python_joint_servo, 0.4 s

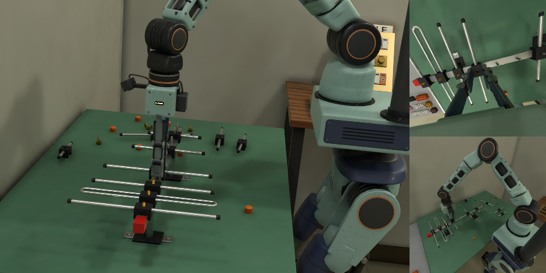R joints -13 42 30 100 -28 45 57, 448 293 135, 0 0 -100, 0 -100 0, 25. Torso joints 398. Base. Camera 275 1578 658, 6 -94 -33, -99 -9 8
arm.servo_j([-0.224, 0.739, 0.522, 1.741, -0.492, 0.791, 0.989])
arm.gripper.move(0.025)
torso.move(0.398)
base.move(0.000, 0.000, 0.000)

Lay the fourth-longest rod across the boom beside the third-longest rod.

arm.servo_j([-0.232, 0.766, 0.509, 1.743, -0.511, 0.762, 1.002])
arm.gripper.move(0.001)
